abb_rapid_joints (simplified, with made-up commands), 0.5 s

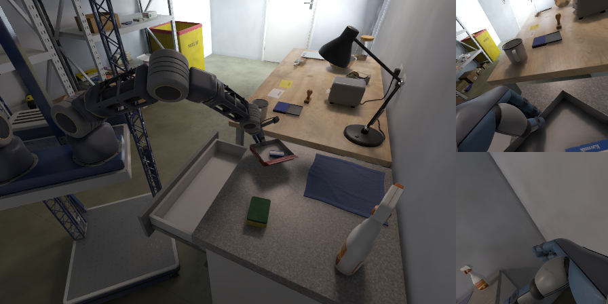R joints 2 23 -12 133 -70 -77 112, 634 -19 1167, -1 99 -14, 100 1 -5, 81, tips 13 -10 103, 18 89 104, 3 90 105, -11 90 102. L joints 52 61 -38 87 0 21 110, 275 768 924, 23 39 -89, 97 -21 16, 0, tips 13 -33 104, 16 -44 105, 4 -42 104, -10 -39 102. Torso joints 605. Camera 956 361 1513, -73 26 -64, 34 94 0
T_ROB_R: MoveAbsJ [2.3,23.1,-11.8,133.5,-69.9,-77.3,111.8], v10, fine, tool0;
T_ROB_R: g_MoveTo 80.6;
T_ROB_R: Set_thumb [12.5,-10.3,103.3];
T_ROB_R: Set_index [17.8,89.0,104.3];
T_ROB_R: Set_middle [3.3,89.6,105.3];
T_ROB_R: Set_ring [-10.6,89.9,102.2];
T_ROB_L: MoveAbsJ [52.4,60.6,-37.8,87.3,0.5,20.7,109.7], v10, fine, tool0;
T_ROB_L: g_MoveTo 0.0;
T_ROB_L: Set_thumb [13.2,-33.2,104.1];
T_ROB_L: Set_index [16.5,-43.5,105.5];
T_ROB_L: Set_middle [3.8,-42.3,103.7];
T_ROB_L: Set_ring [-10.4,-39.1,102.3];
Set_torso [605.3];

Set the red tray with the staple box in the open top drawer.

T_ROB_L: MoveAbsJ [57.2,47.8,-31.6,112.7,-9.0,-5.2,93.8], v300, fine, tool0;
T_ROB_L: Set_thumb [15.9,-55.7,93.4];
T_ROB_L: Set_index [16.4,-28.8,98.7];
T_ROB_L: Set_middle [3.4,-39.3,101.7];
T_ROB_L: Set_ring [-9.7,-36.0,100.9];
